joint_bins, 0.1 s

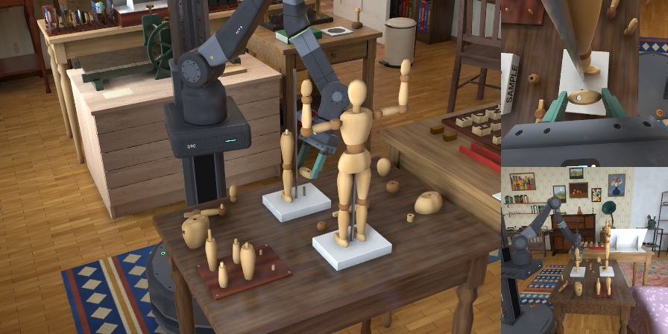R joints -46 52 96 -33 50 141, 476 216 843, 16 -44 -88, -94 -34 0, 58. Torso joints 466. Base. Camera 1894 -256 1638, -87 19 -46, 24 97 -5

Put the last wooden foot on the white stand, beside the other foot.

129 132 125 129 130 134 124 128 128 128 128
